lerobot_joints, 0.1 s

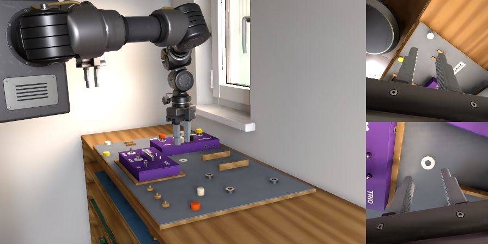R joints 95 3 -116 77 -66 11 -120, 563 -61 87, -1 1 -100, 97 26 -1, 44. L joints 130 51 -126 118 -75 19 70, 451 375 263, 0 0 -100, 99 14 0, 30. Torso joints 756. Base. Camera -218 -1070 420, 60 77 -21, 78 -62 -4
{"right_j1.pos": 94.6, "right_j2.pos": 3.1, "right_j3.pos": -115.6, "right_j4.pos": 76.6, "right_j5.pos": -65.9, "right_j6.pos": 10.8, "right_j7.pos": -120.1, "right_grip.pos": 40, "left_j1.pos": 129.5, "left_j2.pos": 50.9, "left_j3.pos": -126.5, "left_j4.pos": 118.5, "left_j5.pos": -75.1, "left_j6.pos": 18.9, "left_j7.pos": 70.3, "left_grip.pos": 27, "t1.pos": 756.3, "forward.pos": 0.0, "left.pos": 0.0, "turn_left.pos": 0.0}

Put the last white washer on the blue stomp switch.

{"right_j1.pos": 94.5, "right_j2.pos": 3.0, "right_j3.pos": -115.8, "right_j4.pos": 76.4, "right_j5.pos": -65.9, "right_j6.pos": 10.6, "right_j7.pos": -120.2, "right_grip.pos": 40, "left_j1.pos": 129.5, "left_j2.pos": 50.9, "left_j3.pos": -126.5, "left_j4.pos": 118.4, "left_j5.pos": -75.1, "left_j6.pos": 19.0, "left_j7.pos": 70.3, "left_grip.pos": 27, "t1.pos": 756.3, "forward.pos": 0.0, "left.pos": 0.0, "turn_left.pos": 0.0}
